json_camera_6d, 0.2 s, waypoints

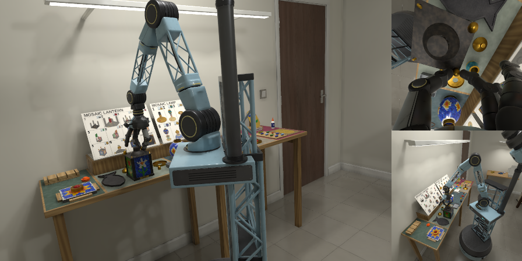R -308 86 1476, 5 97 22, -77 -10 63, 13, tips 0 -20 176, 30 102 172, 0 16 178, -30 102 172. Base. Camera 502, -9 -98 -20
{"arm": {"position": [-0.308, 0.086, 1.476], "rotation": [-0.637, 0.206, -0.742, -0.769, -0.101, 0.632], "gripper": 0.013, "thumb": [0.000, -0.020, 0.176], "index": [0.030, 0.102, 0.172], "middle": [0.000, 0.016, 0.178], "ring": [-0.030, 0.102, 0.172]}, "base": [0.000, 0.000, 0.000]}

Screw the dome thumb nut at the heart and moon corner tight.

{"arm": {"position": [-0.308, 0.088, 1.477], "rotation": [-0.982, 0.121, -0.148, -0.168, -0.181, 0.969], "gripper": 0.000, "thumb": [0.000, -0.015, 0.174], "index": [0.030, 0.103, 0.172], "middle": [0.000, 0.011, 0.176], "ring": [-0.030, 0.102, 0.172]}, "base": [0.000, 0.000, 0.001]}
